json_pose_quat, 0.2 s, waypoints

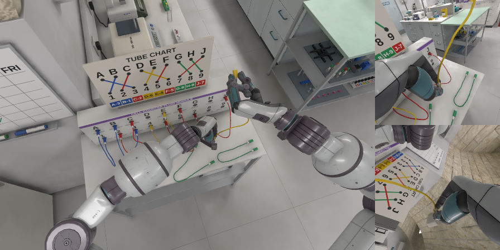R 787 -220 1461, 100 -3 6, 2 99 11, 0, tips 18 45 154, 24 73 156, 9 55 81. L 760 -173 1100, -16 -28 -94, -83 55 -2, 0, tips 21 -43 153, 25 -72 155, 8 -54 84. Base. Camera 427 47 2002, 42 -13 -90, -29 -96 0
{"right": {"position": [0.787, -0.220, 1.461], "rotation": [0.727, 0.049, 0.684, 0.030], "gripper": 0.000, "thumb": [0.018, 0.045, 0.154], "index": [0.024, 0.073, 0.156], "middle": [0.009, 0.055, 0.081]}, "left": {"position": [0.760, -0.173, 1.100], "rotation": [0.141, 0.465, -0.870, 0.089], "gripper": 0.000, "thumb": [0.021, -0.043, 0.153], "index": [0.025, -0.072, 0.155], "middle": [0.008, -0.054, 0.084]}, "base": [0.000, 0.000, 0.000]}

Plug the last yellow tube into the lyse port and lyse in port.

{"right": {"position": [0.782, -0.251, 1.395], "rotation": [0.578, 0.154, 0.799, 0.054], "thumb": [0.021, 0.056, 0.151], "index": [0.026, 0.063, 0.153], "middle": [0.009, 0.055, 0.080]}, "left": {"position": [0.765, -0.112, 1.178], "rotation": [-0.083, 0.401, -0.909, 0.079], "gripper": 0.001, "thumb": [0.023, -0.056, 0.149], "index": [0.027, -0.059, 0.150], "middle": [0.008, -0.054, 0.080]}}
